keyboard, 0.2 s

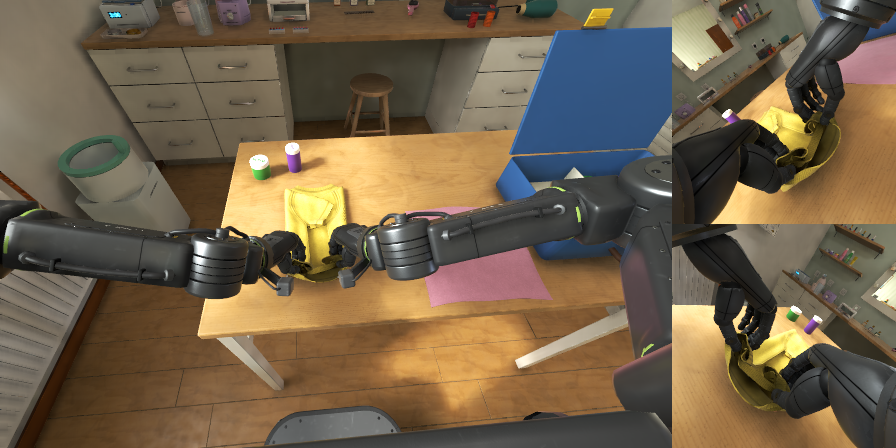R 8 468 279, -18 98 -2, -44 -7 90, 3, tips 15 35 102, 19 51 106, 4 50 105, -11 45 102, -24 46 92. L -75 469 266, 19 98 1, -29 6 -96, 1, tips 14 -36 102, 18 -50 105, 3 -49 105, -10 -45 102, -23 -47 92. Base. Camera 540, 0 79 62, 100 0 0

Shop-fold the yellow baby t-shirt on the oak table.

R> r15 w17 k1 l1 x3 thumb 0 1 -1 middle 0 -1 -1 L> a3 r14 w17 k2 j1 x1
